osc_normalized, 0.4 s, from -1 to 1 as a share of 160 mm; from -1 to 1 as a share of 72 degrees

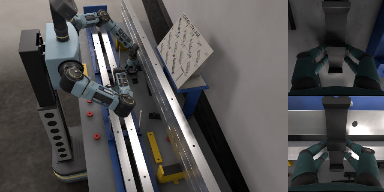R 334 -39 100, 0 0 -100, -2 100 0, 38, tips 19 -26 131, 19 29 132, -19 29 131, -19 -30 131. L 497 289 15, 0 0 -100, -100 -2 0, 39, tips 19 26 131, 19 -29 131, -19 -28 131, -19 30 132. Base. Camera 136 -1065 1265, 23 64 -74, 96 -25 8

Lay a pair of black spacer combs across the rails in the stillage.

[0.000, 0.000, 0.000, 0.000, 0.000, 0.000, 0.67, 0.000, 0.180, -0.071, 0.000, -0.251, -0.124, 0.000, -0.213, -0.101, 0.000, 0.211, -0.096, 0.000, 0.000, 0.000, 0.000, 0.000, 0.000, 0.33, 0.006, 0.001, 0.001, 0.000, -0.003, 0.001, 0.000, -0.016, 0.001, 0.000, -0.025, 0.001, 0.000, 0.000, 0.000]
